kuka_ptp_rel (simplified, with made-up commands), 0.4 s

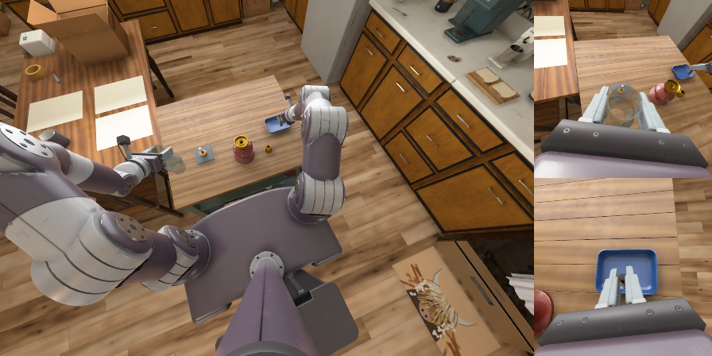R joints 26 63 40 48 100 21 51, 599 -362 100, 60 10 -79, 15 -99 -1, 14. L joints 23 5 45 116 -59 -44 -165, 456 211 338, 71 -34 -62, -43 -90 1, 50. Torso joints 875. Base. Camera -5 -23 925, 33 -14 -93, -39 -92 0

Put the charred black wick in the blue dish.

R: PTP_REL {A1 0.10, A2 1.51, A3 -0.32, A4 -1.22, A5 0.02, A6 0.17, A7 -0.29}
R: GRIP(10.0)
L: PTP_REL {A1 -0.05, A2 0.04, A3 -0.04, A4 -0.04, A5 0.00, A6 0.05, A7 0.06}
L: GRIP(44.6)
